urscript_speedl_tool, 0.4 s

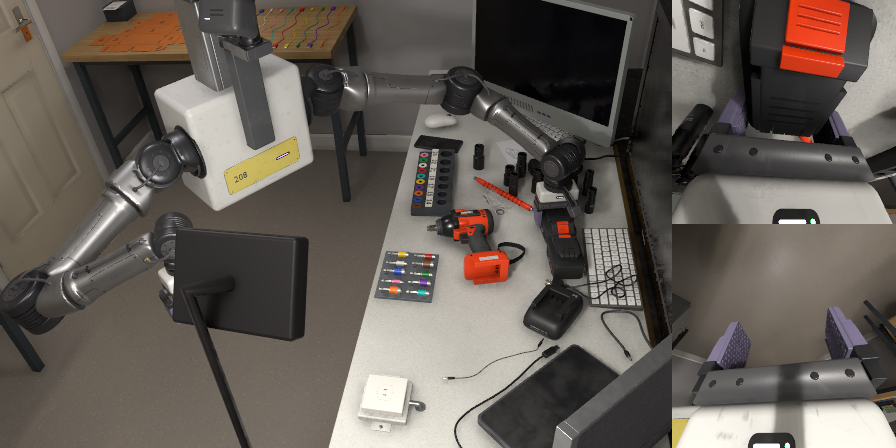R -389 869 879, 0 100 0, -79 0 -62, 94. L 453 1063 1278, 0 100 0, -100 0 2, 73. Base. Camera 1091, -7 62 78, 99 12 0

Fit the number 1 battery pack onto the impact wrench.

speedl(in_tool([0.011, -0.007, 0.003, 0.03, -0.02, -0.03]), a=5) # right
rq_move(0) # right
speedl(in_tool([0.000, 0.000, -0.013, 0.00, 0.00, 0.00]), a=5) # left
rq_move(92) # left
set_base([0.000, 0.000, 0.000])
